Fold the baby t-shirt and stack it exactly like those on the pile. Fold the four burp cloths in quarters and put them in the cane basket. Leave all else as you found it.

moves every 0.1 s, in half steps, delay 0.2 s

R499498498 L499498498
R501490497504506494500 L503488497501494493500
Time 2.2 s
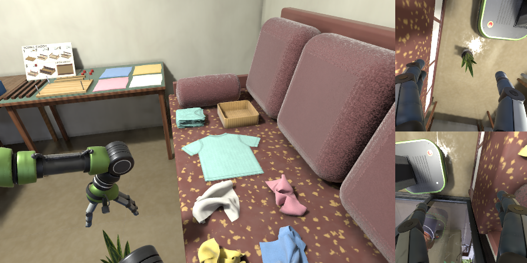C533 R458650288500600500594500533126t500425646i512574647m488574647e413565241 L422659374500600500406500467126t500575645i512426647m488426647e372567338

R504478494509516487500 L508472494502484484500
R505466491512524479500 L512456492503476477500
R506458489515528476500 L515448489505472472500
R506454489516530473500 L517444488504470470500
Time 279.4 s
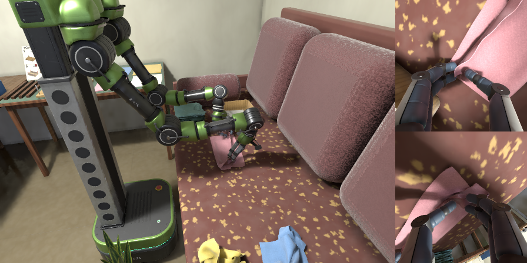C533 R533679468453588493445465424024t500478645i512522647m488517646e463626450 L531681521539592493422529445022t500519645i512479646m488481646e438632548

R503472497502500490500 L505476502
R504468494501500488500 L505474502
R504468494501500488500 L505474502
R505466491502500486500 L504474500499498503500
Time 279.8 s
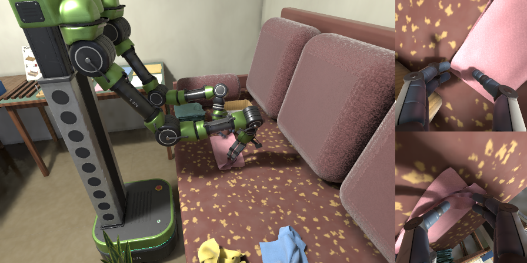C533 R534676467456590493444467424041t500470645i512528647m488528646e462627450 L532679521539592493422529445040t500529645i512472646m488472647e438631548

R509456481507504481500 L502466495498488505500
R509444467513506476500 L501456488496476511500
R511436456518510472500 L499450483493466514500
R510432449519510469500 L498446481491460515500
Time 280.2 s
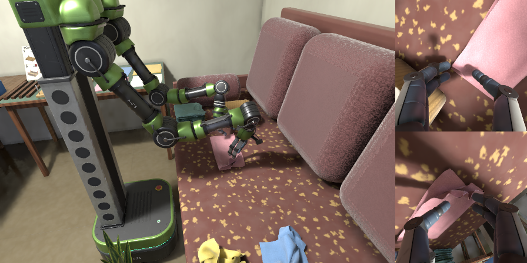C533 R535670465465594496441474424041t500471645i512528647m488528646e459629448 L533674521538592493423527442040t500529645i512472646m488472647e441630548

R509432448519512469500 L497448479491458515500
R509436452517510470500 L496450482491460515500
R507452466514508478500 L496464486493472510500
R503474481508504488500 L497478493
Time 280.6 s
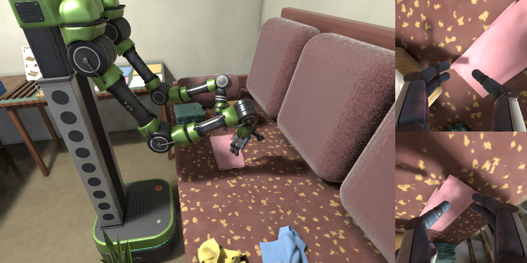C533 R538659457482598508434493426041t500471645i512528647m488528646e454632443 L532666517531595497436519425040t500529645i512472646m488472647e443629546

hold
hold
R498498501
hold
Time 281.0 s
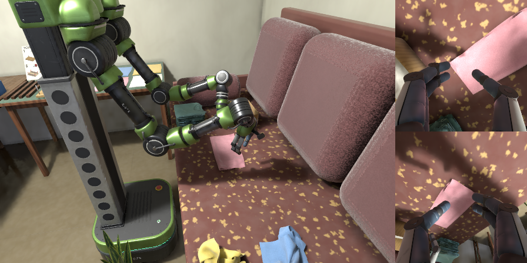C533 R539655454489599512432502427041t500471645i512528647m488528646e453632442 L532662516528596498443515419040t500529645i512472646m488472647e444628546

R501498482497506499500t500505500i500495500m500495500 L497502493499492503500t500499500i500501500m500502499
R504498450496516500500 L495508474498480510500t500494499i500505499m500506499
R506498421495526498500t500505500i500495500 L492514458495470513500t500498500i500502500m500502500
R508498402492532497500t500505500i500495500m500495500 L492516449494462516500t500494499i500505499m500505499
R508498396492536497500t500505500i500495500 L490516445494460516500t500501501i500499501m500498501
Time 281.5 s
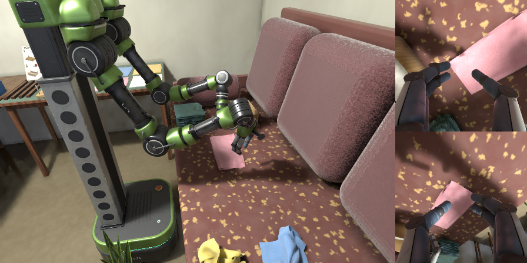C533 R539655450490599512428501430033t500475645i512525647m488524646e452632440 L532663514526597498447513416034t500526645i512474646m488475646e444628545

R509498395492536497500t500503499i500497499 L490516443495458518500t500502501
R509498395490536498500t500510497i500492498m500493498 L488516444493458519500
R509498395490536498500t500502500i500498500m500498500 L488516444492460517500m500499500
R509500395490536498500t500506499i500495499m500496499 L488518450493462514500
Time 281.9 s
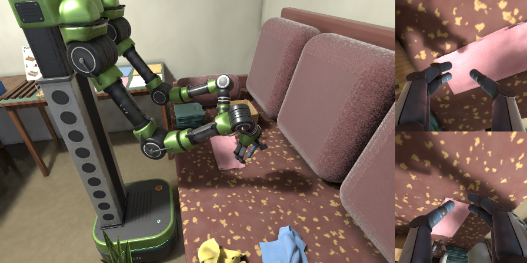C533 R541655433493599510416499446023t500480645i512520646m488520646e452632436 L530666505516599501466506406035t500526646i512474647m488474647e445627542

R507502394492536497500t500496502i500503501m500502501 L491518460496468511500
R507506394492538497500 L492518468498472510500
R507508394492538497500i500503501 L492518473497476508500
R507510394492538497500 L493518475499478507500
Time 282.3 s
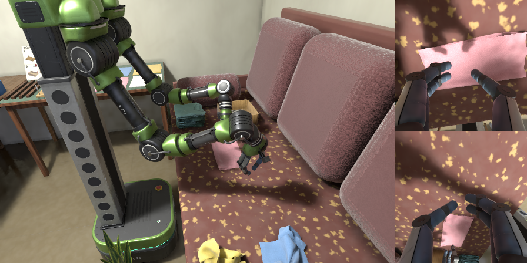C533 R543655416496600506407498464017t500483645i512517646m488517646e452631431 L529669497508600500486501401036t500527646i512474647m488474647e445627539

R508508396492538497500 L492518477499478507500
R507508394492538497500 L492518477499478507500
R507508394492538497500 L494516476499478507500
R505510399494538496500 L494520481498482505500
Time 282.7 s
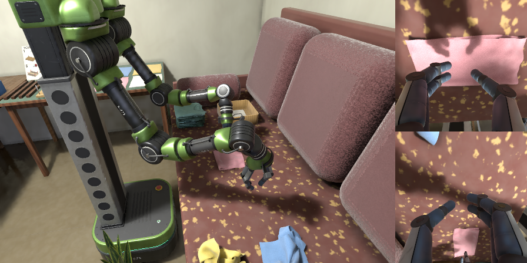C533 R544657398498600503401498485021t500480646i512519647m488519646e454630426 L528673493503600500499500400036t500527646i512474647m488474647e445627538

R505510405495536498500 L495526489500488504500
R504512412497536497500 L496532495
R503512415497534499500 L497536499500498500500
R502512422497532499500 L498532501
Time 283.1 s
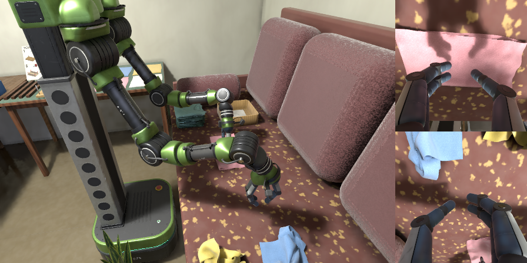C533 R545659381499600501400499506021t500480646i512519647m488519646e455627421 L527676490499600500509500400036t500527646i512474647m488474647e444626537

R502512436498526501500 L498526501
R502512446497522499500 L498518501
R500512452499520498500 L498514501
R501510462499516498500 L498512501
